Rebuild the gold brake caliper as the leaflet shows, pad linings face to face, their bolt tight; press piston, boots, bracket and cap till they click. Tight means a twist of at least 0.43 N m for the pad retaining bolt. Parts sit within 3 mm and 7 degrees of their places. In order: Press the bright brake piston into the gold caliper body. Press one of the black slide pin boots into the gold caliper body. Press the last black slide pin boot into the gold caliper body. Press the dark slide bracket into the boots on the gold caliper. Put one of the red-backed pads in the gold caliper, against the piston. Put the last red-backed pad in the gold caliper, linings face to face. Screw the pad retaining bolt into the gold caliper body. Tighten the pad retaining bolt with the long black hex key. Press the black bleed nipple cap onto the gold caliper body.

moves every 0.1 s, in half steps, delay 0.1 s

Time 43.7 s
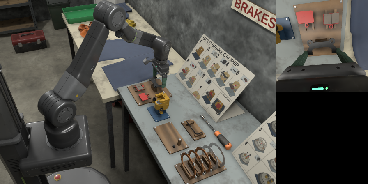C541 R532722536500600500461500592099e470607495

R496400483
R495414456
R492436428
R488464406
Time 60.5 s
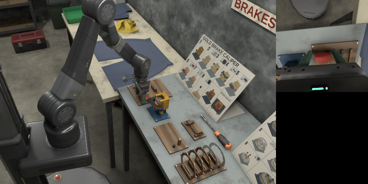C541 R505734512500600500461500592071e461598488

R498498499500500500460
R500498498500500500460
hold
R500500498502500500460
R498500499502500500490
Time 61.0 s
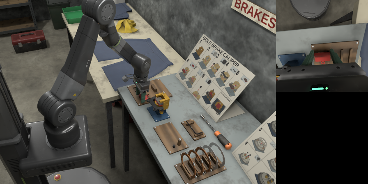C541 R505734512500600500461500592055e461598488

R498500499500500500490
R498500499500500500490
hold
hold
hold
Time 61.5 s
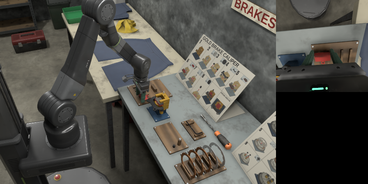C541 R505734512500600500461500592055e461598488

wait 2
R498478499
R499454496
R500430492
R499420480
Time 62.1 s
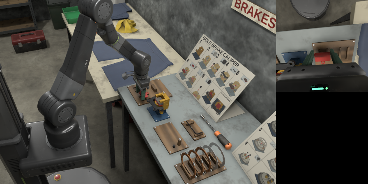C541 R505728512500600500461500592055e459595486

R498434451
R498458420
R500476403
R500484401
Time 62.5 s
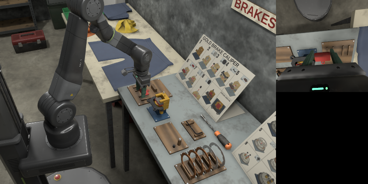C541 R505716499500600501461499592055e452587474

R501488407
R504490418
R521498453
R536506489
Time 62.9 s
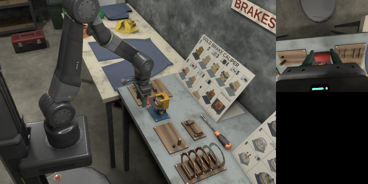C541 R506713481500600501461499592055e450583463

R537508507
R525506510
R512502505
hold
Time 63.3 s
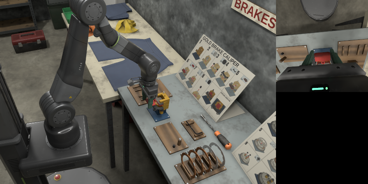C541 R513715482500600500461500592055e455586464

hold
hold
hold
R507500504
R517500508
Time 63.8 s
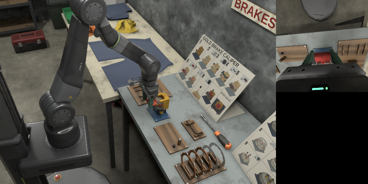C541 R514715482500600500461500592055e456586465

R521500509498502500500
R521500509
R521500509
R523500509
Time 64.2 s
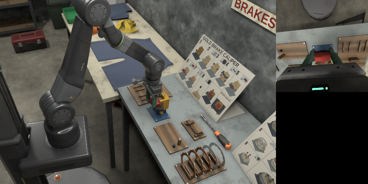C541 R518716484500600499461500592055e459588467

R523500509
R521500509
R512500505
R502500501
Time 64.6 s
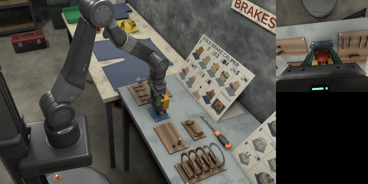C541 R523716487500600500461500592055e462590468

R498500499
hold
hold
hold
R498498499500500500512
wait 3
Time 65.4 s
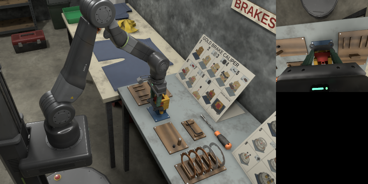C541 R523716487500600499461500592055e463590468

hold
hold
R493500496
R481502490
R477500491500498500500
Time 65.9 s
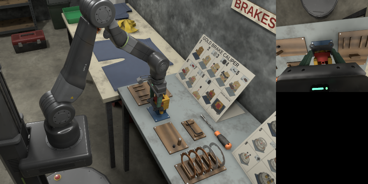C541 R523716486500600499461500592067e463590468

R486498495
hold
R500500498
R500500498500500500468
